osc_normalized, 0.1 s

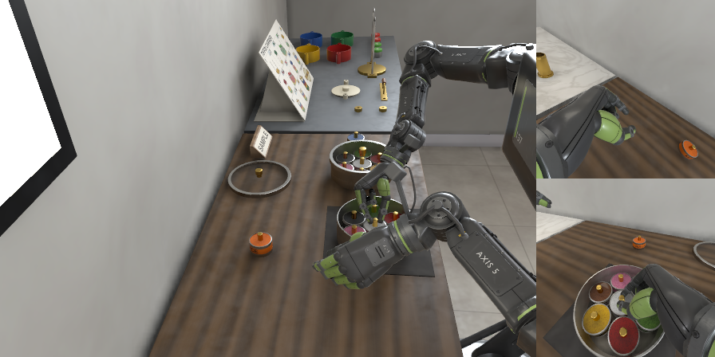R 384 -49 57, -10 60 -80, 99 14 -2, 2, tips 15 34 124, 16 57 126, 7 45 63, -10 43 56, -22 42 51. L 491 240 186, 61 -46 -64, -61 -79 -1, 13, tips 15 -27 124, 15 -66 125, 7 -44 74, -10 -40 66, -21 -39 60. Base. Camera 466 875 778, 15 -83 -54, -99 -13 -7

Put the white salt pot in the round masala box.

[-0.001, -0.003, -0.002, 0.000, 0.000, 0.000, 1.00, 0.000, 0.000, 0.000, 0.000, 0.000, 0.000, 0.000, 0.000, 0.000, 0.000, 0.000, 0.000, 0.000, 0.000, 0.000, 0.000, 0.000, 0.000, 0.000, 0.000, 0.000, 0.72, 0.000, 0.000, 0.000, 0.000, 0.000, 0.000, 0.000, 0.000, 0.000, 0.000, 0.000, 0.000, 0.000, 0.000, 0.000, 0.000, 0.000, 0.000]
